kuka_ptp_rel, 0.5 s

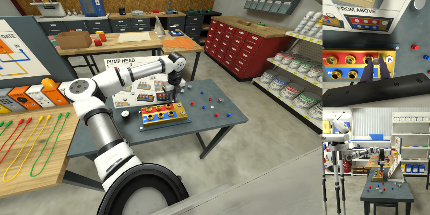R joints -26 101 84 107 78 92 91, 663 -228 105, 1 -1 -100, 13 -99 1, 17. Torso joints 600. Base. Head -18 48. Camera 245 -24 540, 64 -21 -74, -31 -95 0

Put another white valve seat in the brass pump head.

PTP_REL {A1 -3.64, A2 -0.50, A3 -0.21, A4 3.57, A5 0.27, A6 -0.43, A7 0.13}
GRIP(12.9)
